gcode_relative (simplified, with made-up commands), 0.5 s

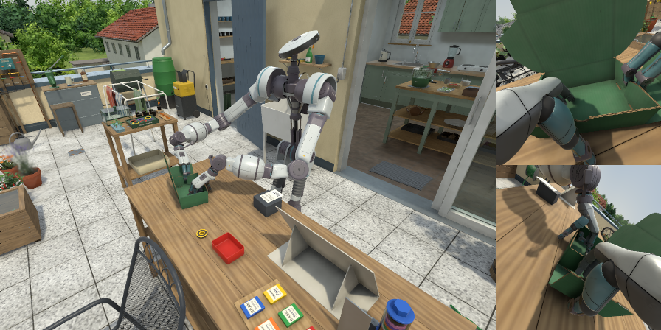R 663 -354 44, 14 8 -99, 38 92 13, 61, tips 21 18 153, 30 96 154, 8 101 154. L 697 -162 17, -7 -29 -95, -99 14 3, 86, tips 21 13 152, 22 -132 152, 9 -55 93. Base. Camera 1407 971 934, -62 -62 -49, -70 72 -2

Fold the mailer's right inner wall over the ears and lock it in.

T1 G91 G1 X1.2 Y1.8 Z-1.7 A4.5 B-1.7 C1.1 S31.6
T1 M100 (thumb) 1.2 17.7 -2.6
T1 M100 (index) 0.0 -11.6 -0.9
T1 M100 (middle) -0.1 -8.0 -1.0
T2 G91 G1 X0.0 Y0.0 Z0.0 A0.0 B0.0 C0.0 S70.8
T2 M100 (index) -0.9 0.6 0.1
